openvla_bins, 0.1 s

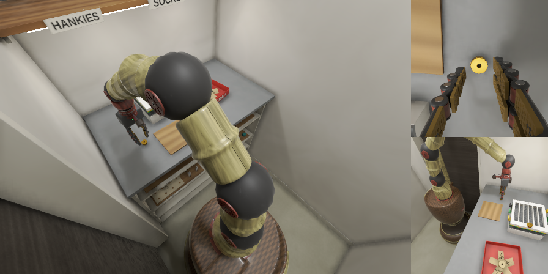R -310 -1 816, 0 59 81, -68 59 -43, 40. Base. Camera 1512, 0 -60 -80

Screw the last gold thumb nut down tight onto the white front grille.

128 132 133 128 128 128 77 128 128 128
